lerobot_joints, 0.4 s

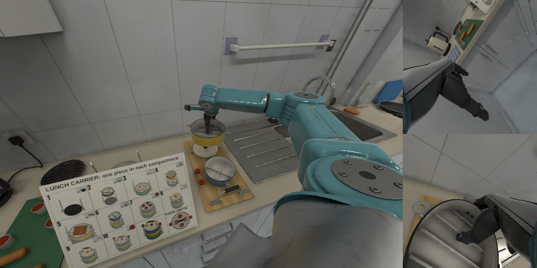R joints 81 69 -80 97 50 -87 88, 503 -483 223, -3 3 -100, 52 -85 -4, 56, tips 16 11 125, 24 81 125, 6 81 125. L joints -36 33 58 102 78 -73 -67, 219 585 98, 7 18 -98, -91 42 1, 72, tips 15 12 123, 15 -105 124, 6 -43 74. Torso joints 375. Base. Head -43 38. Camera 110 -59 631, 58 -54 -61, -68 -73 0
{"right_j1.pos": 81.2, "right_j2.pos": 68.6, "right_j3.pos": -80.2, "right_j4.pos": 96.6, "right_j5.pos": 50.2, "right_j6.pos": -86.7, "right_j7.pos": 87.9, "right_grip.pos": 58, "right_thumb_x.pos": 15.7, "right_thumb_y.pos": 10.5, "right_thumb_z.pos": 124.6, "right_index_x.pos": 24.0, "right_index_y.pos": 81.1, "right_index_z.pos": 125.4, "right_middle_x.pos": 5.8, "right_middle_y.pos": 81.1, "right_middle_z.pos": 125.3, "left_j1.pos": -35.5, "left_j2.pos": 32.8, "left_j3.pos": 58.5, "left_j4.pos": 102.3, "left_j5.pos": 78.4, "left_j6.pos": -72.7, "left_j7.pos": -67.0, "left_grip.pos": 75, "left_thumb_x.pos": 15.2, "left_thumb_y.pos": 12.3, "left_thumb_z.pos": 123.0, "left_index_x.pos": 15.2, "left_index_y.pos": -105.4, "left_index_z.pos": 123.8, "left_middle_x.pos": 6.2, "left_middle_y.pos": -43.4, "left_middle_z.pos": 74.3, "t1.pos": 374.8, "forward.pos": 0.0, "left.pos": 0.0, "turn_left.pos": 0.0, "pan.pos": -43.1, "tilt.pos": 37.9}

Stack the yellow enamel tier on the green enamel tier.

{"right_j1.pos": 81.3, "right_j2.pos": 68.7, "right_j3.pos": -80.1, "right_j4.pos": 96.6, "right_j5.pos": 50.4, "right_j6.pos": -86.8, "right_j7.pos": 87.7, "right_grip.pos": 42, "right_thumb_x.pos": 17.3, "right_thumb_y.pos": 44.7, "right_thumb_z.pos": 117.5, "right_index_x.pos": 22.7, "right_index_y.pos": 64.0, "right_index_z.pos": 123.4, "right_middle_x.pos": 5.6, "right_middle_y.pos": 64.0, "right_middle_z.pos": 121.3, "left_j1.pos": -35.5, "left_j2.pos": 32.8, "left_j3.pos": 58.5, "left_j4.pos": 102.3, "left_j5.pos": 78.5, "left_j6.pos": -72.7, "left_j7.pos": -67.0, "left_grip.pos": 75, "left_thumb_x.pos": 15.3, "left_thumb_y.pos": 12.4, "left_thumb_z.pos": 123.1, "left_index_x.pos": 15.2, "left_index_y.pos": -105.5, "left_index_z.pos": 124.0, "left_middle_x.pos": 6.2, "left_middle_y.pos": -43.4, "left_middle_z.pos": 73.8, "t1.pos": 374.8, "forward.pos": 5.4, "left.pos": -10.6, "turn_left.pos": 10.0, "pan.pos": -43.1, "tilt.pos": 37.9}
